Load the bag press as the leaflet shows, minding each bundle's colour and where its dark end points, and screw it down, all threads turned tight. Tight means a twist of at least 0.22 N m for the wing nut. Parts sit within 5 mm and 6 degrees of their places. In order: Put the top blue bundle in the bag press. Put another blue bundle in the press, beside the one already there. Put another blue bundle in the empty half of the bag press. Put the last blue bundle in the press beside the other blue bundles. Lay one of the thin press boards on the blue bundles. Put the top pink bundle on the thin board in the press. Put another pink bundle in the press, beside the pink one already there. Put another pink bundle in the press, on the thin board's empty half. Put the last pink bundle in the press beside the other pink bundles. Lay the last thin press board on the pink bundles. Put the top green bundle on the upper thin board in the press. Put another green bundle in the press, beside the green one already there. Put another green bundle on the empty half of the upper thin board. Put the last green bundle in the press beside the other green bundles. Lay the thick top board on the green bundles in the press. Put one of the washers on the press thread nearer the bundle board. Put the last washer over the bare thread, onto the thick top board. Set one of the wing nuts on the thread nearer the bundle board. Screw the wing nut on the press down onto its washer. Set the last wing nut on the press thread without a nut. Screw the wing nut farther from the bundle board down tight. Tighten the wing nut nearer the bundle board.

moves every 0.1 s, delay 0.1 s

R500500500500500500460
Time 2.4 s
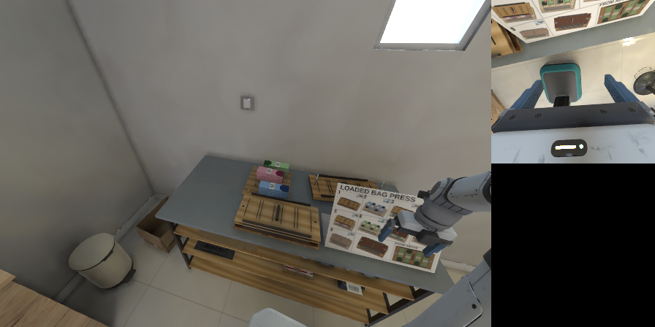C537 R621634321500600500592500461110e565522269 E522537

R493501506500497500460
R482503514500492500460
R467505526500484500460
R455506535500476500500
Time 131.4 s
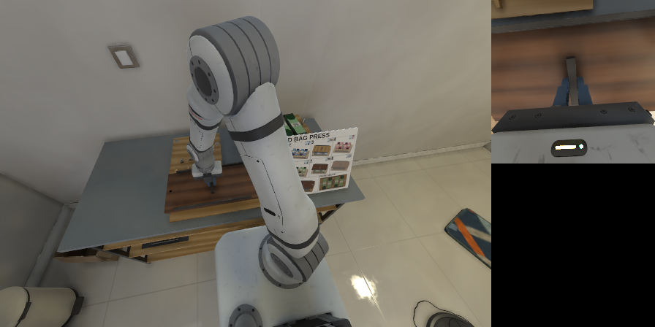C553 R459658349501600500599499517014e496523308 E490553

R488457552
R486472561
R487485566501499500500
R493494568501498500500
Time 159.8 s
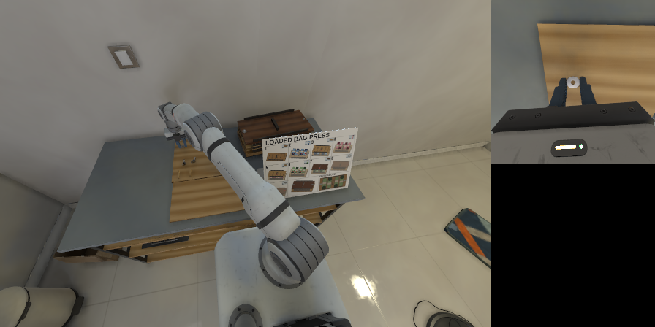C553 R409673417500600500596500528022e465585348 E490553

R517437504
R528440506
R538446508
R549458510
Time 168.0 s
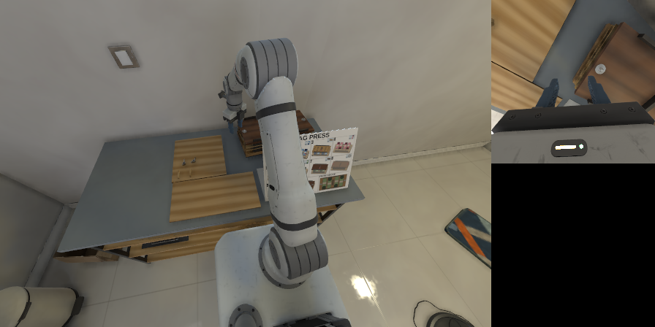C553 R478647414501600500561500579052e502540338 E490553

R439500476500488501500
R438501476500489501500
R439506477500490501500
R440512477500490500500
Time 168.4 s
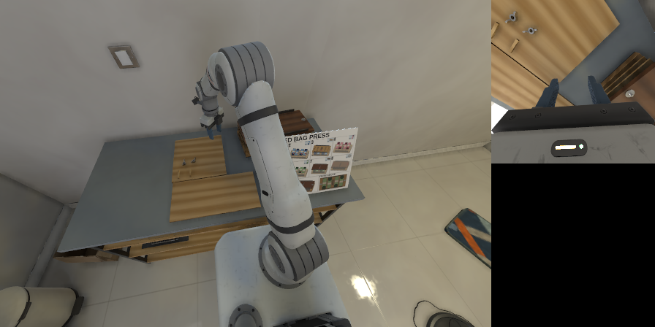C553 R457647406500600500549500587052e493540335 E490553

R444523478500492500500
R450534481500495501500
R460546485500497501500
R472554489
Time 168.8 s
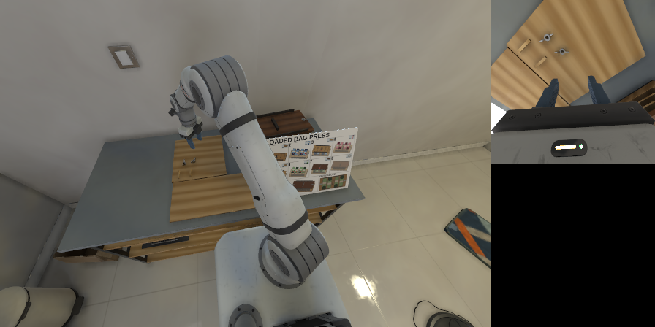C553 R432658396500600500539499592052e477550335 E490553

R483552493
R492542497
R498526499
hold
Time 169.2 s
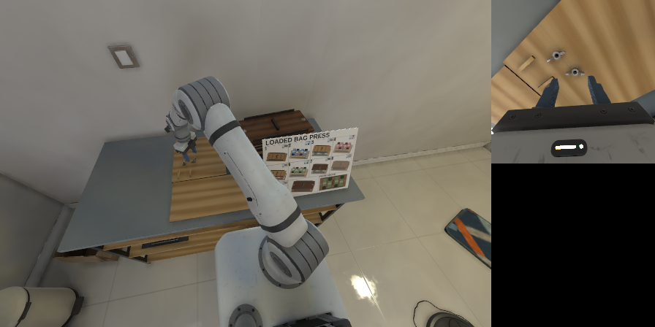C553 R425676394500600500538500592052e471559339 E490553

R500502500
hold
R500500500
R501500500500501500500
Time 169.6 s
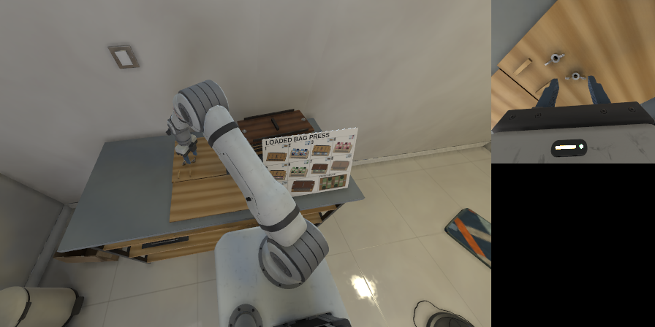C553 R425678394500600500538500592052e471560339 E490553

R501502502500506500500
R501505504500510500500
R501509504499508500500
R501511502
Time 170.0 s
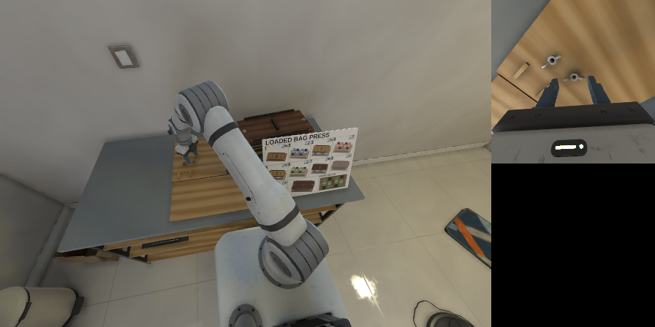C553 R426680395500600500547500588052e471561340 E490553

R500512500
R500511499501500500478
R500508500
hold
